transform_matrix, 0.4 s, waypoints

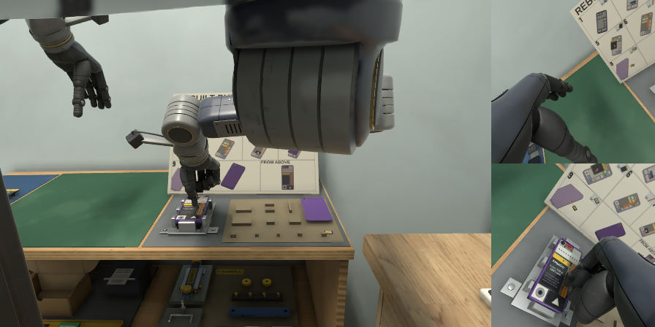R 475 -18 54, 0 0 -100, 100 1 0, 0, tips 21 44 81, 18 46 124, 6 44 74, -10 40 66, -22 38 60. L 489 190 271, 0 0 -100, -100 0 0, 96, tips 15 12 123, 21 -106 124, 4 -106 125, -13 -107 122, -28 -104 102. Base. Camera -192 -174 362, 95 6 -31, 5 -100 -3
right matrix: -0.011 1.000 0.001 0.475 1.000 0.011 0.004 -0.018 0.004 0.001 -1.000 0.054; gripper: 0.000; thumb: 0.021 0.044 0.081; index: 0.018 0.046 0.124; middle: 0.006 0.044 0.074; ring: -0.010 0.040 0.066; little: -0.022 0.038 0.060
left matrix: 0.000 -1.000 -0.001 0.489 -1.000 0.000 0.000 0.190 0.000 0.001 -1.000 0.271; gripper: 0.096; thumb: 0.015 0.012 0.123; index: 0.021 -0.106 0.124; middle: 0.004 -0.106 0.125; ring: -0.013 -0.107 0.122; little: -0.028 -0.104 0.102
base: 0.000 0.000 0.000

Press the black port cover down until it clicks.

right matrix: -0.009 1.000 -0.003 0.448 1.000 0.009 0.001 -0.021 0.001 -0.003 -1.000 0.048; index: 0.017 0.048 0.124; ring: -0.010 0.040 0.067
left matrix: 0.000 -1.000 -0.001 0.490 -1.000 0.000 0.001 0.190 -0.001 0.001 -1.000 0.271
